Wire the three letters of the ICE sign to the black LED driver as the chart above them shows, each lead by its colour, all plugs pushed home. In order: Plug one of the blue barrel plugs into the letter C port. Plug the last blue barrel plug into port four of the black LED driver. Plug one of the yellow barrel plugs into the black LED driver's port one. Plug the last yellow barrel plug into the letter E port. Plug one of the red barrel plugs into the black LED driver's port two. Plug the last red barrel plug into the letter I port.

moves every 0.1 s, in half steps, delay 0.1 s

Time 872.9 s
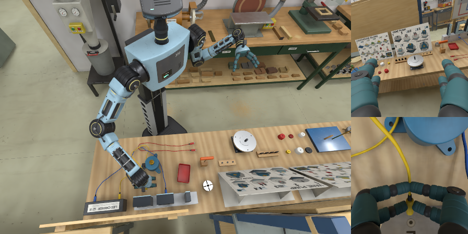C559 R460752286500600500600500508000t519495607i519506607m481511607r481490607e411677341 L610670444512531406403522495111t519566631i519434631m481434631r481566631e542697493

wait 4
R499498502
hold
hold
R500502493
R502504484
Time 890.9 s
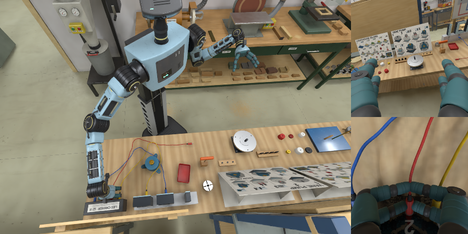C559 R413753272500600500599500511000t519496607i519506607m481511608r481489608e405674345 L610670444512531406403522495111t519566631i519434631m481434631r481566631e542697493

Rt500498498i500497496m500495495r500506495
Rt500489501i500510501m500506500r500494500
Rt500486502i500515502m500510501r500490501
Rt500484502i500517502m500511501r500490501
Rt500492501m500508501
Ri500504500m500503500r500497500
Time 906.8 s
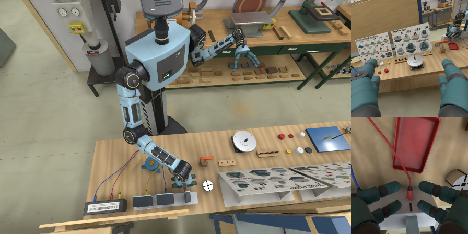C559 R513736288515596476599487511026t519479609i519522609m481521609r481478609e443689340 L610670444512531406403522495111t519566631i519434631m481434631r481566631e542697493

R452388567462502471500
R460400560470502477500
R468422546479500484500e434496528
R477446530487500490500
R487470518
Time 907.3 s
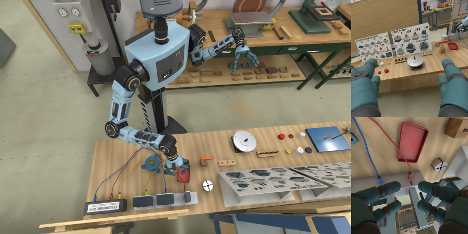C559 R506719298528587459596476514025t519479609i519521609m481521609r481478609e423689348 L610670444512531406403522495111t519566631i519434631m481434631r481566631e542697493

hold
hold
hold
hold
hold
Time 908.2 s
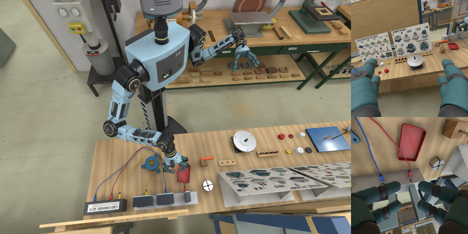C559 R506718298528587459596476514025t519479609i519521609m481521609r481478609e422689348 L610670444512531406403522495111t519566631i519434631m481434631r481566631e542697493

done
